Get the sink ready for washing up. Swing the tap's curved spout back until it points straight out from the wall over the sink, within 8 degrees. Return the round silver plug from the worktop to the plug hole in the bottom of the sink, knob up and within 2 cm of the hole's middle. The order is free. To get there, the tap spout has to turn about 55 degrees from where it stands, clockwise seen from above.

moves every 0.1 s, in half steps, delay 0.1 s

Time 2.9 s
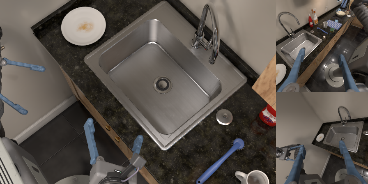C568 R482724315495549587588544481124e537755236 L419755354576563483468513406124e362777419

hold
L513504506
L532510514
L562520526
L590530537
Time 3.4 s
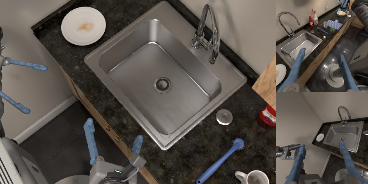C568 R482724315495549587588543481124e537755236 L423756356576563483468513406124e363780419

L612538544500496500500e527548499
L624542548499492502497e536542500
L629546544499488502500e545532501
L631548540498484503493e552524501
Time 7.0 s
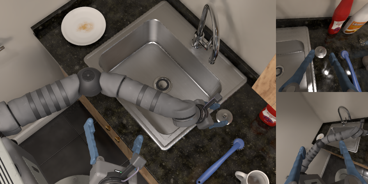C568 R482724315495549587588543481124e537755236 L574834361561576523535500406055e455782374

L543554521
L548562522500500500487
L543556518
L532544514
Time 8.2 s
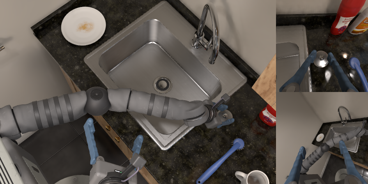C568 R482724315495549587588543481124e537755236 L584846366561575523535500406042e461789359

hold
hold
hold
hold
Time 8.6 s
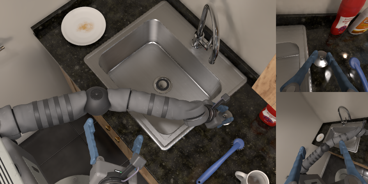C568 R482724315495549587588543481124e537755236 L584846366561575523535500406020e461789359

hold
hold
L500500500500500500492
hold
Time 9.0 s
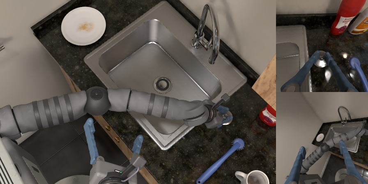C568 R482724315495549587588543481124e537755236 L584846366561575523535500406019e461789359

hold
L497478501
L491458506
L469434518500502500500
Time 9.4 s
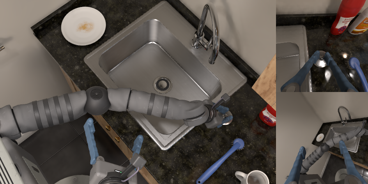C568 R482724315495549587588543481124e537755236 L583845366561575523535500406019e461789359

L443430532
L416440552500506500500
L400460566497508501500
L391482575497510501500
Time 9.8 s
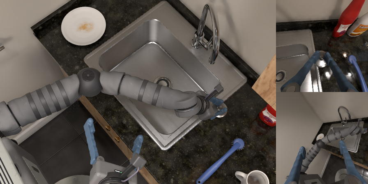C568 R482724315495549587588544481124e537755236 L574834372562575523534501406019e455784374

L391500579499512502500
L393512583499512502500
L398522586499512502500
L403532590499512502500
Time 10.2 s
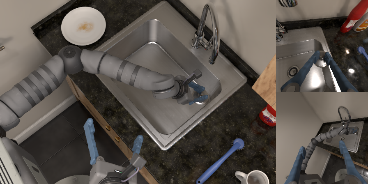C568 R482724315494549587588544481124e537755236 L554835387563575518527500404019e433784399

L408540593500512500500
L417552591500514500500
L425566590500512500500
L435582582500512500500
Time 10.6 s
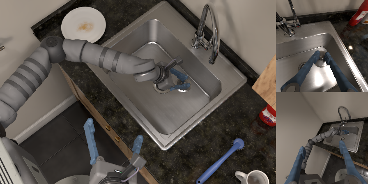C568 R482724315495549587588544481124e537755236 L540842402564575513520500402019e416789409

L442594574500512500500
L450608563500510500500
L457614555500510500500
L463622545
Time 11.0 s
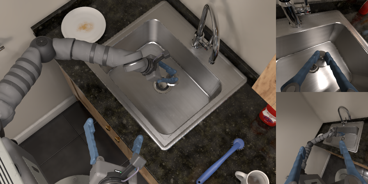C568 R482724315495549587588543481124e537755236 L531859413565575509514500401019e406797412

L468622539500504500500
L474614529500502500500
L481598521
L488574514
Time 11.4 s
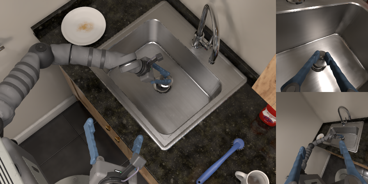C568 R482724315495549587588543481124e537755236 L526878418565575507511500401019e404807410

L492556509
L494532506
L496516502
hold
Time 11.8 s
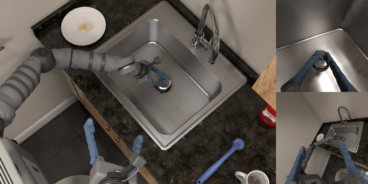C568 R482724315495549587588543481124e537755236 L525886420565575507511500401019e404810408

hold
hold
L500502500
L498506499
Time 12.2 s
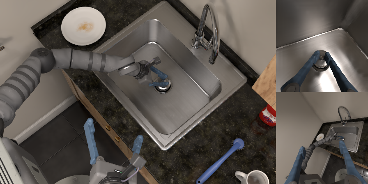C568 R482724315495549587588543481124e537755236 L525886420565575507511500401019e404810408

L497510501
L497514501
L497514501
L498514499
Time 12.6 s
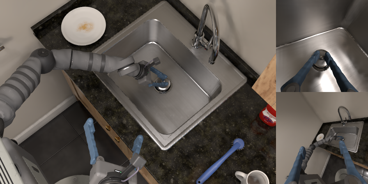C568 R482724315495549587588543481124e537755236 L525888420565575507511500401019e404811408

L498514499
L500514500
L500518500
L500500500
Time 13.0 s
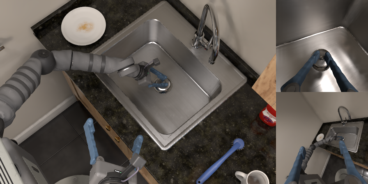C568 R482724315495549587588543481124e537755236 L525889420565575507511500401019e404812407

hold
hold
hold
hold
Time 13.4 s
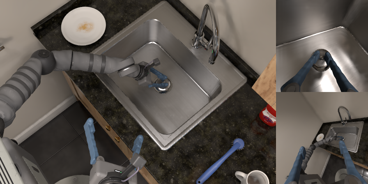C568 R482724315495549587588543481124e537755236 L525889420565575507511500401019e404812407

hold
L498498499500500500517
hold
hold
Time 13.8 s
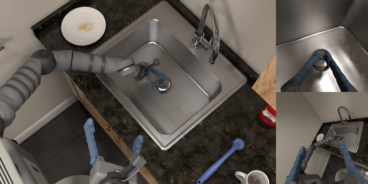C568 R482724315495549587588543481124e537755236 L525889420565575508511500401019e404812407

hold
L497498501
hold
R503504502 L499494502
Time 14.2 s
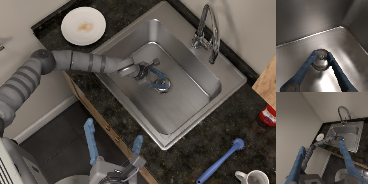C568 R482724315495549587588543481124e537755236 L524889420565575508511500401036e403812408

R516514513498500499500 L497476501
R533530526498498496500 L493450500
R555550543494498494500 L484414502499496502500
R571566556492498490500 L477388506499494502500
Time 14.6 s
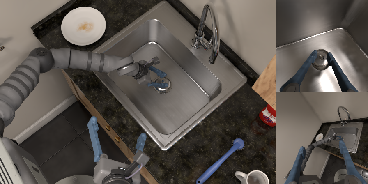C568 R486728319495550586589542481124e537759235 L523882420565575508512500401036e401809410

R583576564490498489500 L469370511499488504500
R588582570489496488500 L462366518498486506506
R593584570487496487500e506554502 L456366524497482508500
R593584570488496485492 L449370531497480508525
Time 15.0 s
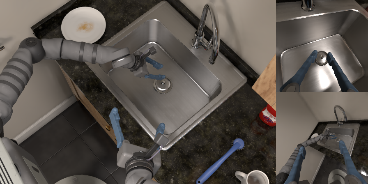C568 R501741330496556583592535481124e539768234 L518860422563577512520500402036e394798415

R592584572488496482500 L441374536496478509500
R590584571488496482481 L434380543496478509539
R591584573487496484500 L427388550496478509500e449428517
R591582573487496484470 L418396556497478508522
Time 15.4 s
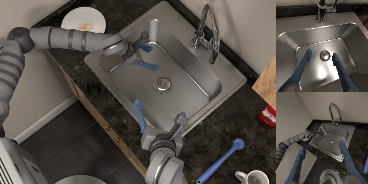C568 R516755342499562579595525482108e539774236 L507840429557580519532499405080e387786419

R591582573487498484500 L411406564497480508500
R591580573488498482489 L405418569497480508521
R590580575489498483500 L403430573497482508500
R590578578489496483489 L406444570497484508509
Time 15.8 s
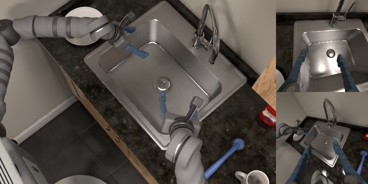C568 R529767353503567574597516482083e539776240 L494827438552582523542500409117e378779420

R588578581488496485500e490514560 L421460558497488505500
R587576583488496485500 L442474546498490503500
R585574586490498486500 L465488528
R584570591492498487500
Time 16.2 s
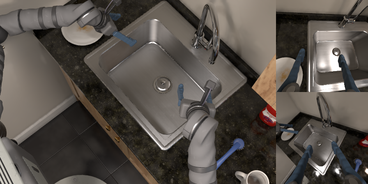C568 R545782368506572569599506485072e537778251 L481820448548584526548499412124e368775420

R580564597493498488500
R573558605495500492497
R564546614499500494497
R552534618
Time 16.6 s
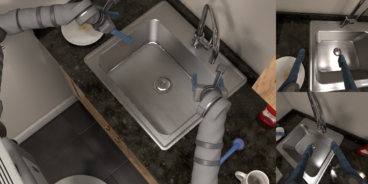C568 R558793384508575566599501486072e531777267 L480820449548584526549500413124e367775420

R539518609501502498497
R524508595
R515498576
R507498559
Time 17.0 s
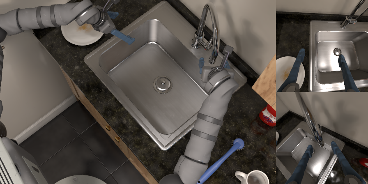C568 R564796400509575566599501486069e520770287 L480820449548584526549500413124e367775420

R502496537
hold
hold
R501498503501500498460
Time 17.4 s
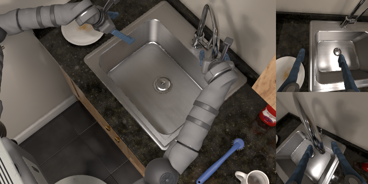C568 R564795405509574566599501485069e514767294 L481820449548584526549500413124e367775420

R501498503501500498460
R500500500500500500460
R500500500500500500460
R500500500500500500473
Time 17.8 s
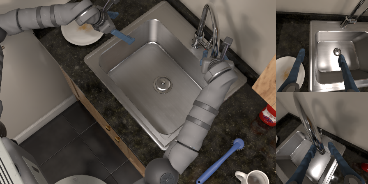C568 R564795405510574566599500485029e514767294 L480820449548584526549500413124e367775420

hold
hold
hold
hold
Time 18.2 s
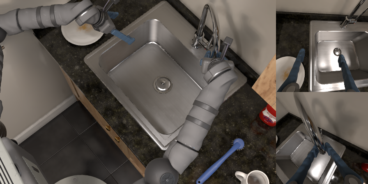C568 R564795405510574566599500485022e514767294 L480820449548584526549500413124e367775420

hold
R484498499500504500495
R467498500500510500500
R441498499500516500500
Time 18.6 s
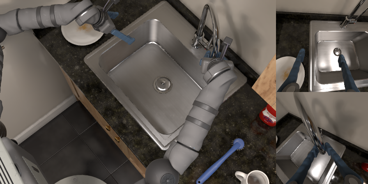C568 R563795405512574566598500483022e516769291 L481820449548584526549500413124e367775420

R421498504500518500500e529540466
R408498509500520500500
R406498515502520501500
R408498524501522503500
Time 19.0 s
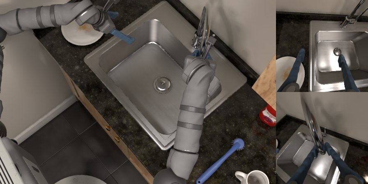C568 R551795406519574564596499473021e520774287 L480820449548584526549499413124e367775420

R409498529501522503500e479484525
R411498537499522502500e469468537
R415498542499522502500e459456545
R419500547499522502500e447454552
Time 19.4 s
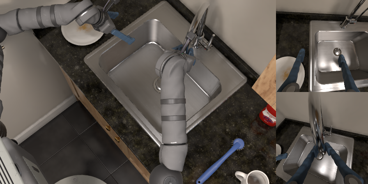C568 R537795411527574562592500460021e517773290 L481820449548584526549500413124e367775420

R426500547499520502500e440454556
R438500543499516502500e441462550
R452500533499512502500e449470541
R468498520e466480526
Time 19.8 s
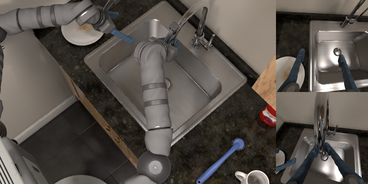C568 R526795420535574558586500448020e506765301 L481820449548584526549500413124e367775420

R480498509499502502500
hold
hold
hold
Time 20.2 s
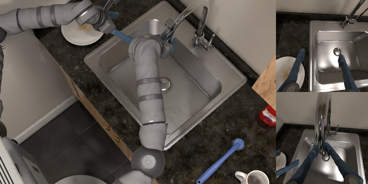C568 R525795422536574557585500447020e504763302 L481820449548584526549500413124e367775420

R498498499500500500500
hold
hold
hold
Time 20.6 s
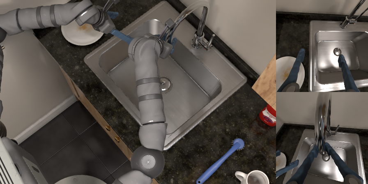C568 R525795422536574557585500447020e504763302 L480820449548584526549500413124e367775420

R500500500500500500500
hold
hold
hold
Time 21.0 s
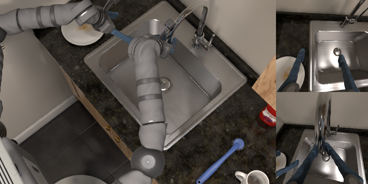C568 R525795422536573557585500447020e504763302 L481820449548584526549500413124e367775420

R500500500500500500522
hold
hold
hold
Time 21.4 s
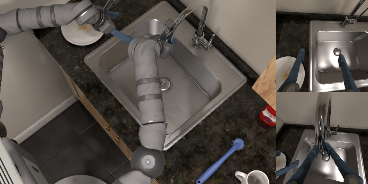C568 R525795422536573557585500447034e504763302 L480820449548584526549500413124e367775420

hold
hold
R498500496500500500510
R486502481499498502500
